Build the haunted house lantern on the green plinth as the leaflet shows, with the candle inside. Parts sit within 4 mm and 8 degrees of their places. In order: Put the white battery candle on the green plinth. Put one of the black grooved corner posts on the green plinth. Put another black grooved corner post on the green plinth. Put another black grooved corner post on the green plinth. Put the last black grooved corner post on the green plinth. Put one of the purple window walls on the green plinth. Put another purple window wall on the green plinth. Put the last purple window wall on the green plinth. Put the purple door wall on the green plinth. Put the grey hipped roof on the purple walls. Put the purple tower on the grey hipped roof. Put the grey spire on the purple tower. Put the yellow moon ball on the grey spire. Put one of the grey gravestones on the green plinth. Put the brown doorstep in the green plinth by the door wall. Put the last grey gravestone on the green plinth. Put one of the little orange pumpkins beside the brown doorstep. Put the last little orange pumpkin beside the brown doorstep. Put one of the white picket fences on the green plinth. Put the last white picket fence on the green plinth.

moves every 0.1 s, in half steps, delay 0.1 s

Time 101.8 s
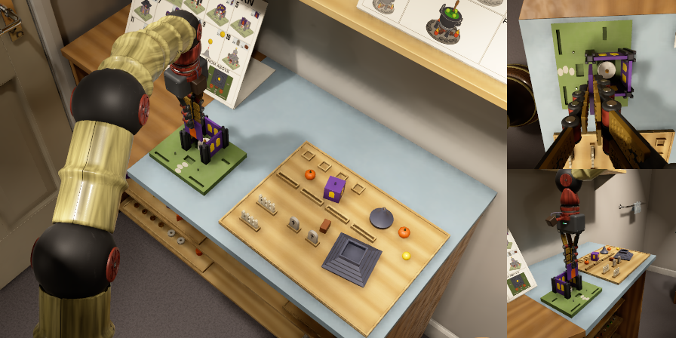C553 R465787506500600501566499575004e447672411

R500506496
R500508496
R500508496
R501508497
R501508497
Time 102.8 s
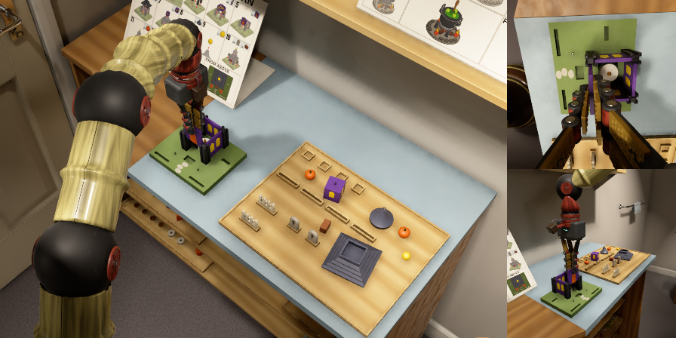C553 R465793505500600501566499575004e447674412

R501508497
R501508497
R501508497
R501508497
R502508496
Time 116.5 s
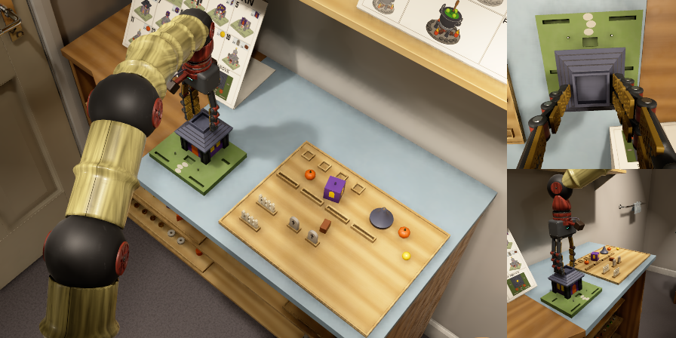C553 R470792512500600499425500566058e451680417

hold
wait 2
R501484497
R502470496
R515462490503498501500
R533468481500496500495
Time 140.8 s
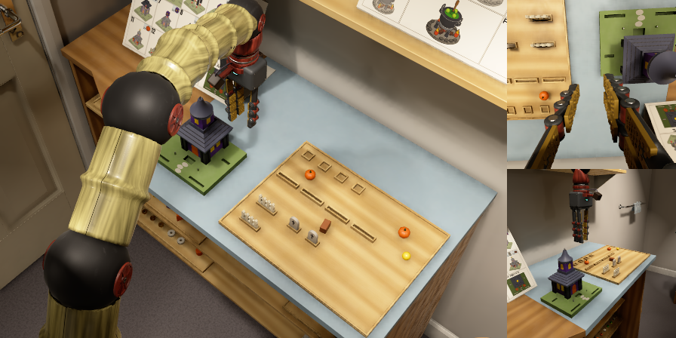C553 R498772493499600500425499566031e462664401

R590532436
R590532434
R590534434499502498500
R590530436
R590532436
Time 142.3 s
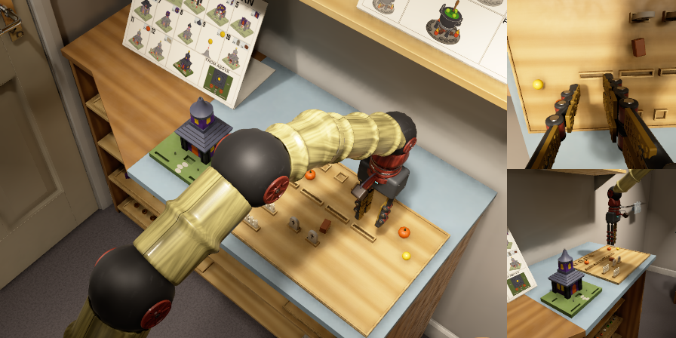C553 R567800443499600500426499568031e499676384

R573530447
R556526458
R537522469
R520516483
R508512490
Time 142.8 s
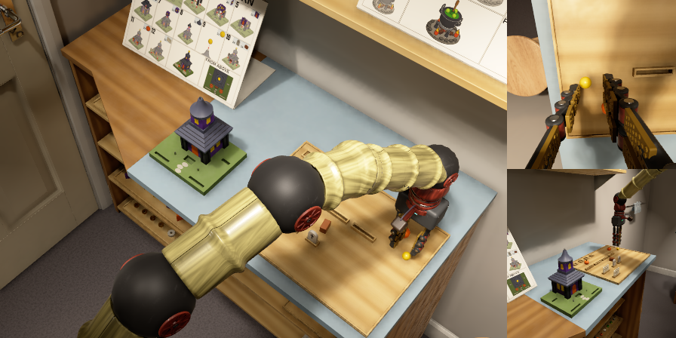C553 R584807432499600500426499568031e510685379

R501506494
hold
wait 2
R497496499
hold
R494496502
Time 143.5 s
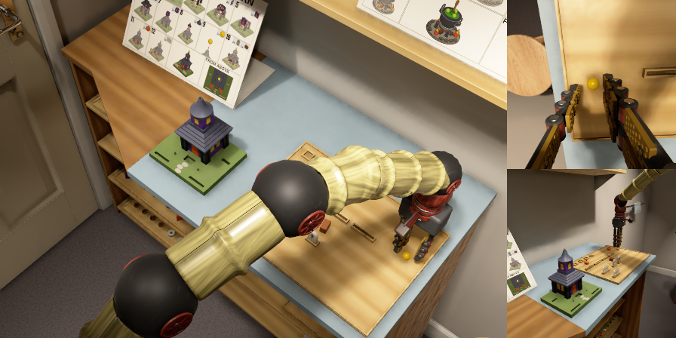C553 R586810430499600500426499568031e511686379

hold
hold
hold
R496510498
R494522499
R494530499
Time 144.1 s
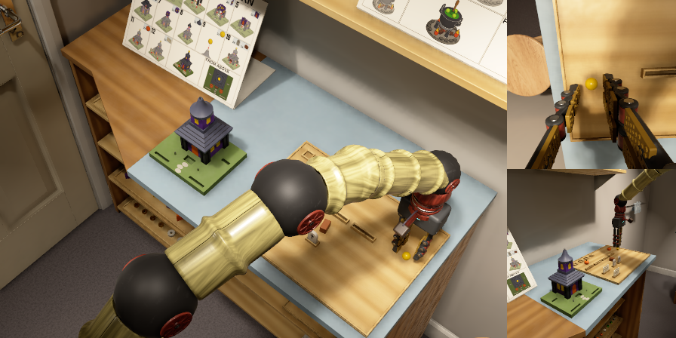C553 R585811430500600500426500568031e511687379

R497524499499500498483
R497514499
R497502499
hold
hold
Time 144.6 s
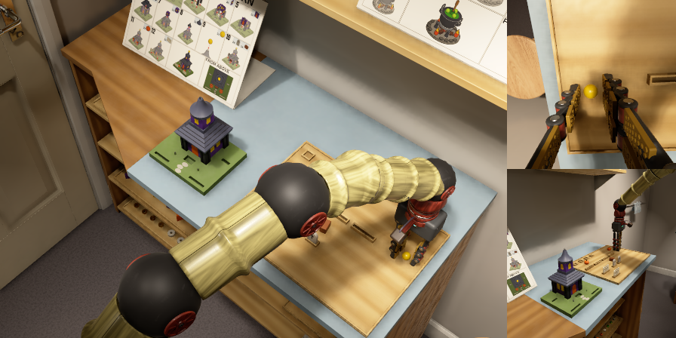C553 R585817431500600499426500568028e512690381

hold
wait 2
R497496499500500500496
hold
hold
R490484504
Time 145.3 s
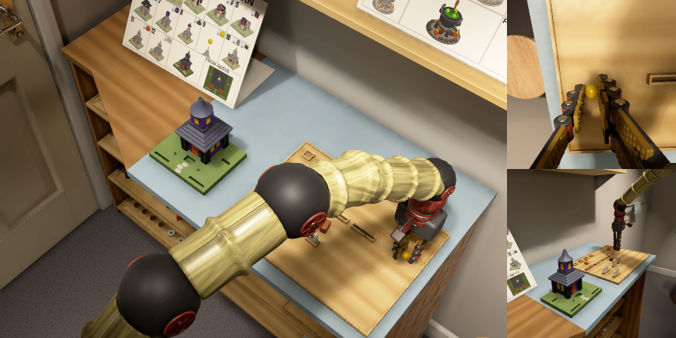C553 R585817431500600499426500568017e512690381

R480470510
R460460523
R440460536
R422458549
R410458559
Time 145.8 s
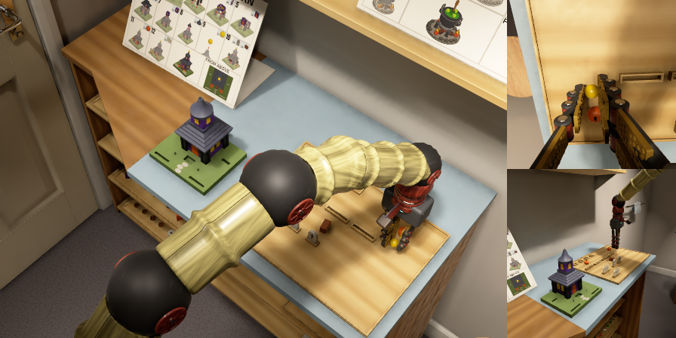C553 R576810437500600500426501568017e506684382

R406458561
R406458561501498502500
R406458561
R406458561
R406458561
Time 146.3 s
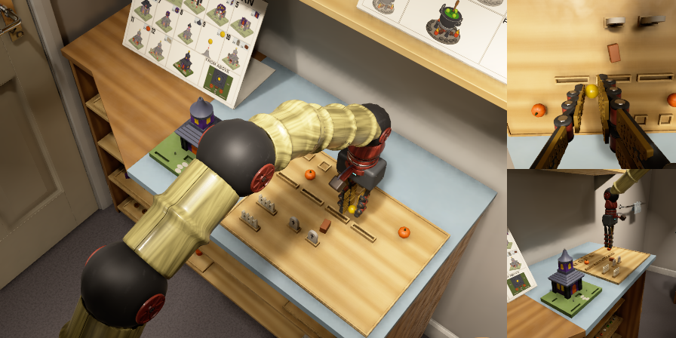C553 R553800453501600500426501567017e492674388

R406458561
R405458562
R405458562
R406456561
R405456560
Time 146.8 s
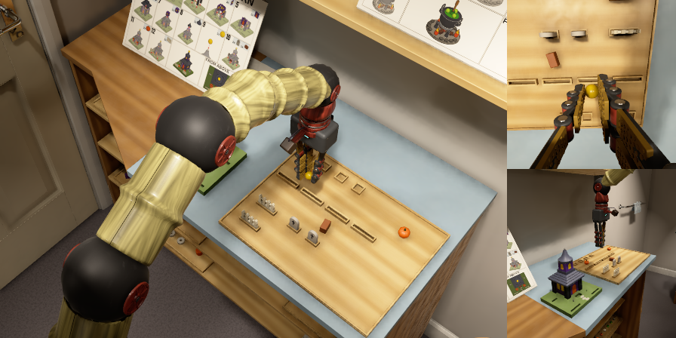C553 R530790470501600499426501567017e479668393

R405458560
R406460561501498502500
R406458561
R408458560
R408458560
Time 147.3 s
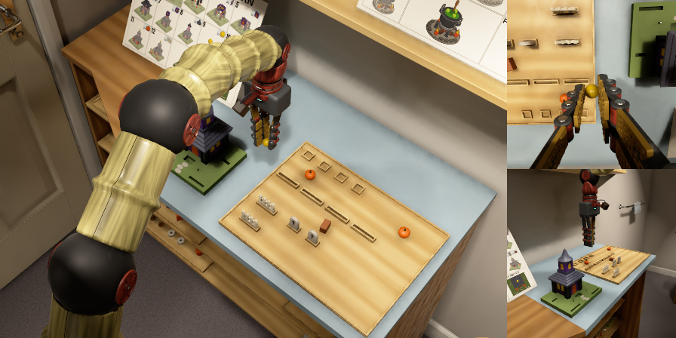C553 R506780487501600500425501566017e467666399

R408460560
R408458560
R410458559
R414462554
R422468549
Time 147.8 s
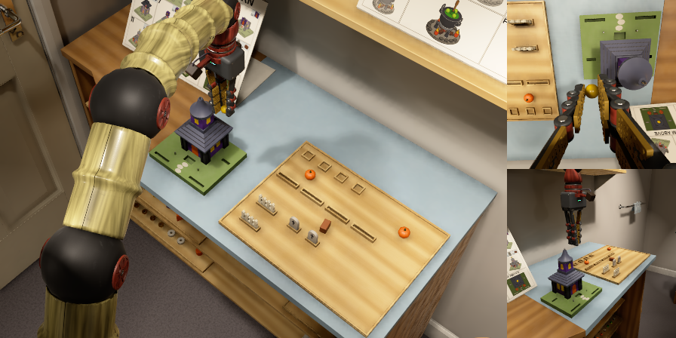C553 R482770503501600499425501567017e456667405

R439478538
R458488527
R476498515
R487504506
hold
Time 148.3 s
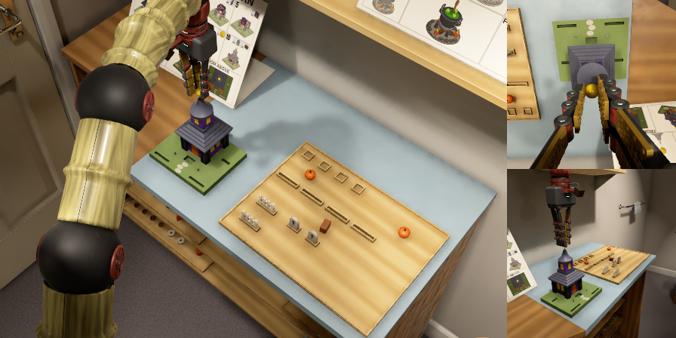C553 R470767512501600500425501566017e449670411

hold
hold
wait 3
R502498496
R506498494
hold
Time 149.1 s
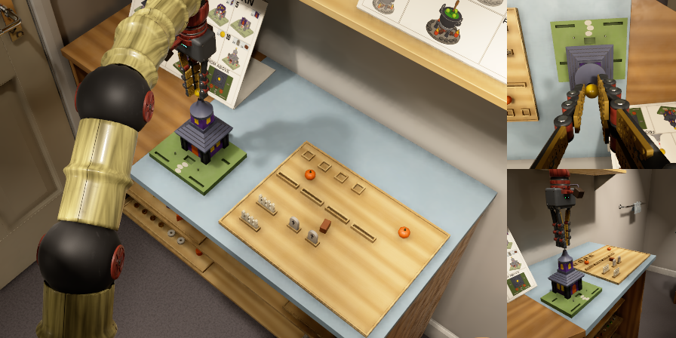C553 R470768512500600500425500566017e449671411

hold
hold
R501496497
R502498499
R502502499
R502506499
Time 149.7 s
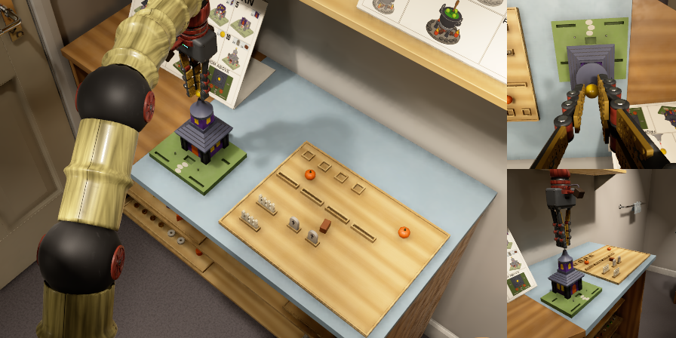C553 R470768512500600500425500566017e449671411

R501506497
R501506497
R501506497
R502504496
hold
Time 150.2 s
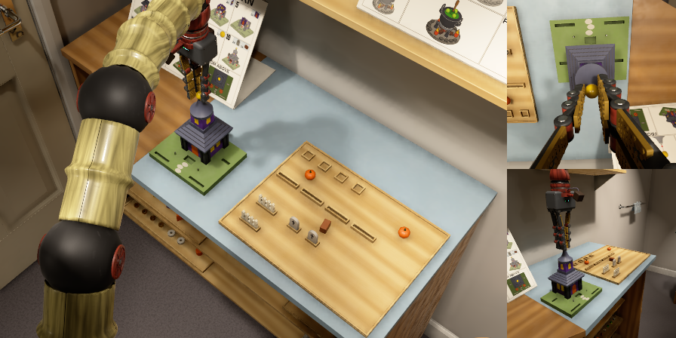C553 R470770512500600500425500566017e449672412

hold
R501496497500498500510
hold
hold
hold
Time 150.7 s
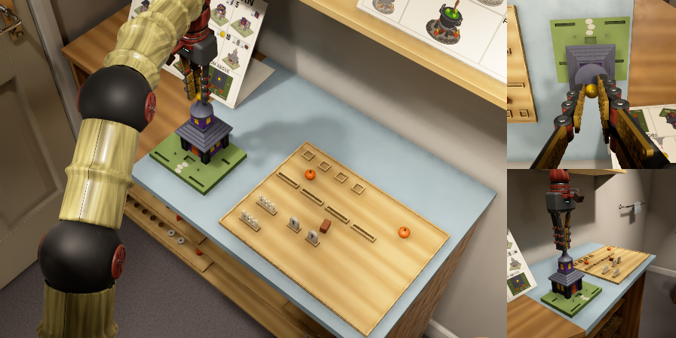C553 R470771512500600500425501566017e449672412

hold
hold
hold
hold
R501476494
R503458493
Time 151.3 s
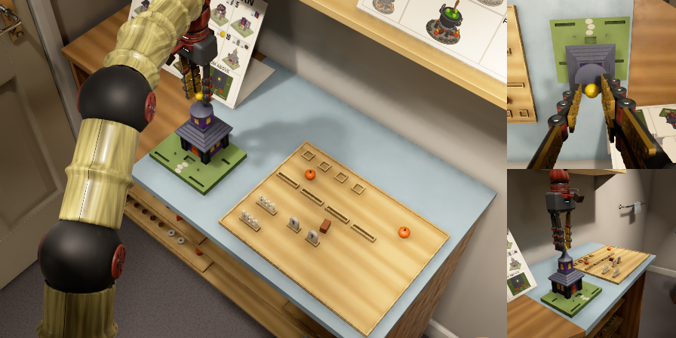C553 R470771512500600500425501566027e449672412

R512448485503492501500
R522460472502482503491
R539486454503470505500
R554516440505458504500
R566540428507450503500
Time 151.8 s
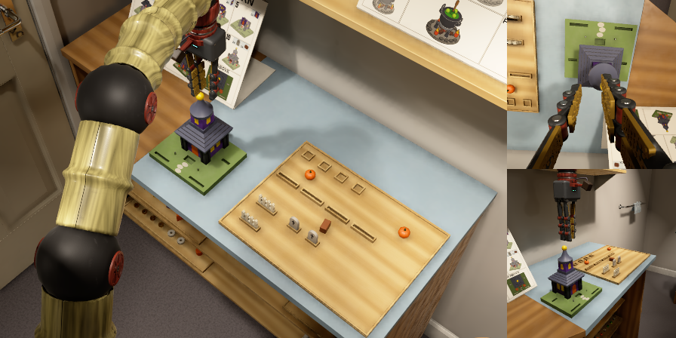C553 R474762507499600501417498556027e451666406

R570546423508446505500
R570550420508444502500
R570552420508444502500
R569552419510444501500
R572552419510444501500
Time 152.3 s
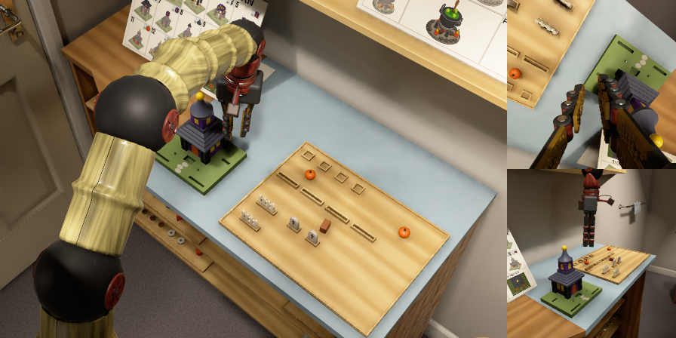C553 R491775488493600507401492512018e460660395

R572550419512442500500
R570552420512442500500
R570552420512444500500
R569552421512446497500
R565550423512446497500
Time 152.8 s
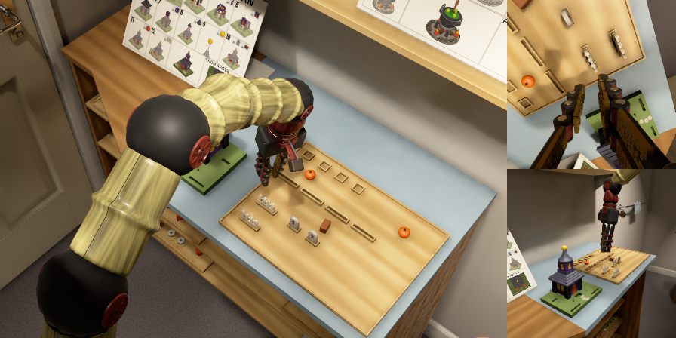C553 R511791465486598513410493457018e471660386

R560548429512450497500
R549542443510460496500
R534534460508472497500
R518524477503482498500
R508518486502490499500
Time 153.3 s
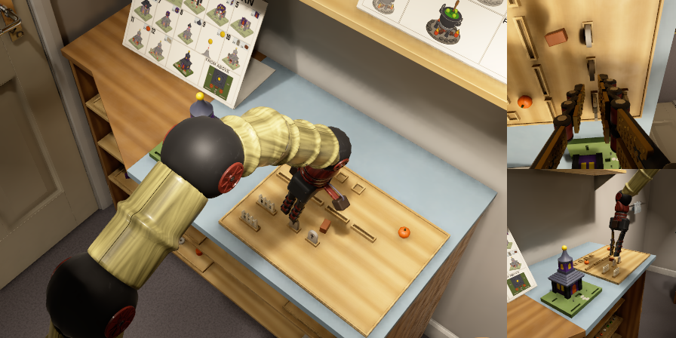C553 R524802451482597517431499428018e482665381

R501508494
hold
R499496498
Re504498510
hold
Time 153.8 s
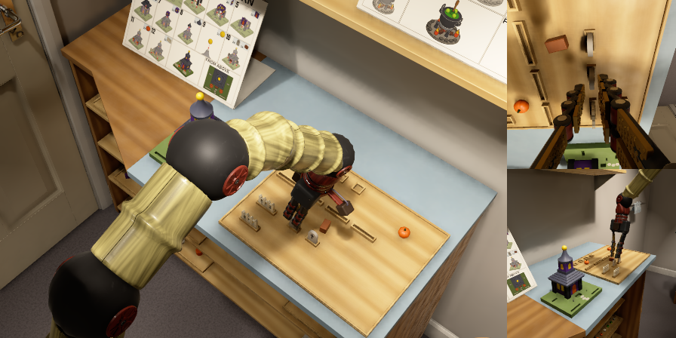C553 R524805450482597516433500426018e483667381

hold
R497504499
R497514499
R496522498
R497526499
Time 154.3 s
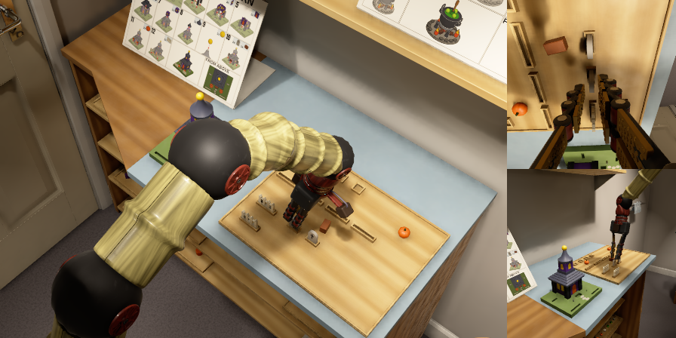C553 R524807450482597516433500426018e484667382

R497522499
R497516499500500500481
R498506497
R498502497
hold
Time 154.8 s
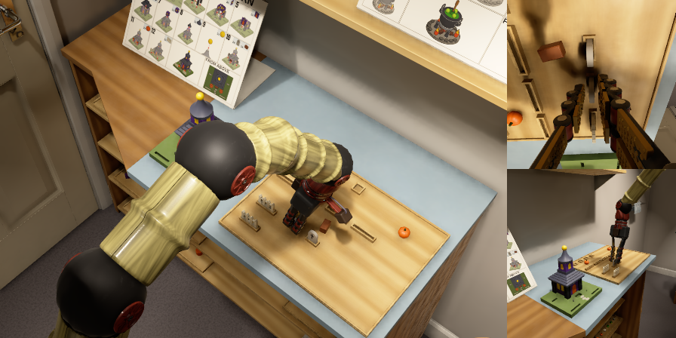C553 R524812450481597516433499426017e486670384

hold
hold
hold
hold
hold
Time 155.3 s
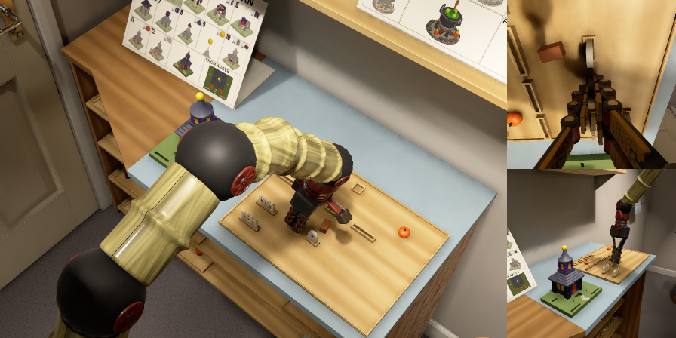C553 R524812450481597516433499426006e486670384

R497496499
R494496502
hold
R494496499
R494496499500500500500
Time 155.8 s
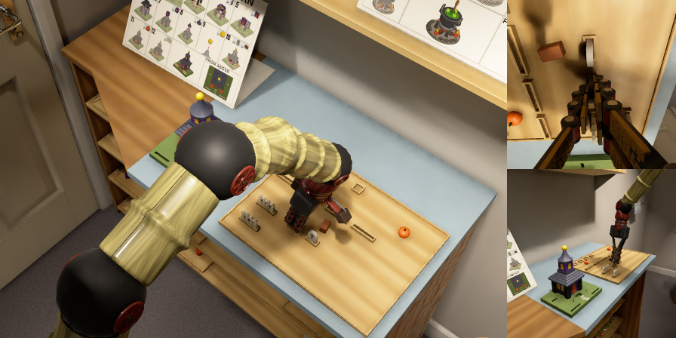C553 R524812450482597516433499426005e486670384

hold
hold
R496482500
R494468502
R485452514
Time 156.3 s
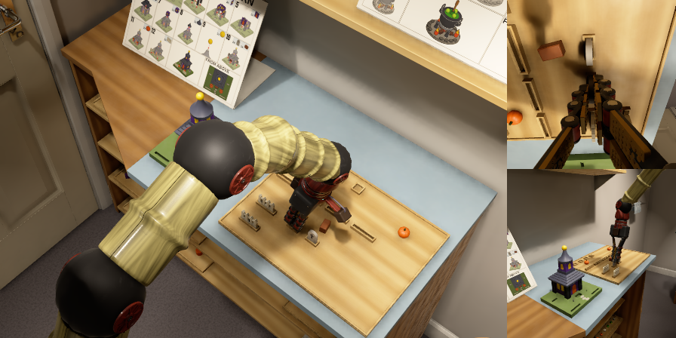C553 R524810450482597516433499426005e485670384

R477450527
R463452550
R452462566
R443470578500498500500
R440472585501498502500
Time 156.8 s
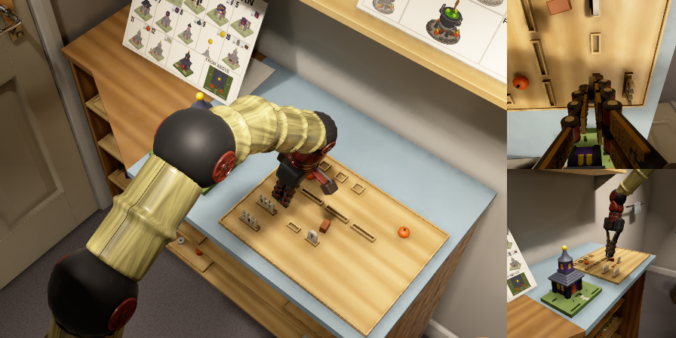C553 R516800462482597515433499426005e479666386

R436478585501498502500
R432490583
R429506578
R425522573
R429532568
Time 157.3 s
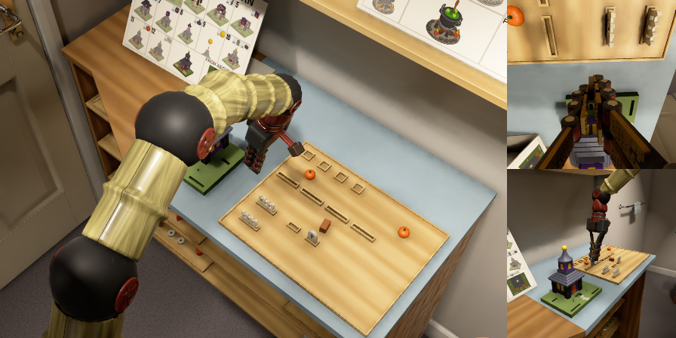C553 R500799484482597514434499425005e472669396

R436536559
R449534544
R463526531
R477518519
R485510510
